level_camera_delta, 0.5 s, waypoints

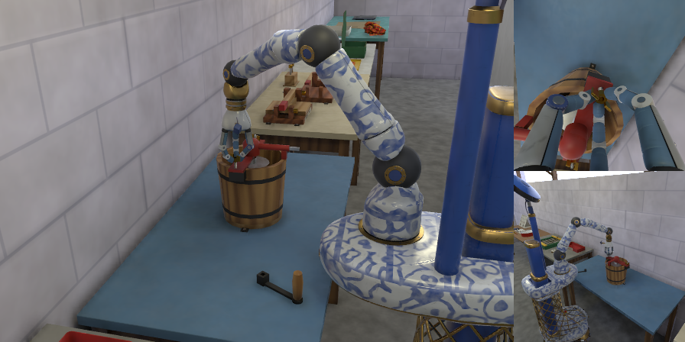R -74 556 1399, -4 100 -3, -90 -2 43, 12, tips 0 -13 145, 16 8 146, -10 5 145. Base. Camera 814, -1 40 92, 100 2 0

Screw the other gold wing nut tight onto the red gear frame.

R500512500500500500488t500507496i486492492m509496495 B500500500
